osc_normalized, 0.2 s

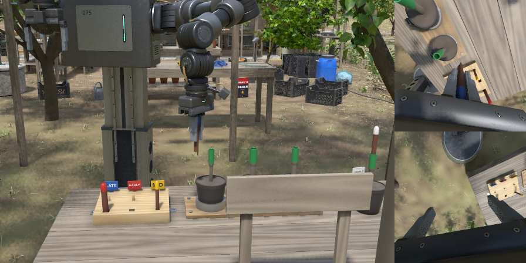R 370 -115 487, 0 0 -100, 0 100 0, 110. L 545 403 249, 2 0 -100, 87 -49 2, 14. Base. Camera 1736 555 588, -96 -12 -26, -13 99 0

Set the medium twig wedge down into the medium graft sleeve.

[0.000, 0.000, 0.000, 0.000, 0.000, 0.000, -1.00, -0.090, 0.276, 0.055, 0.002, 0.010, -0.202, 0.82, 0.000, 0.000, 0.000]
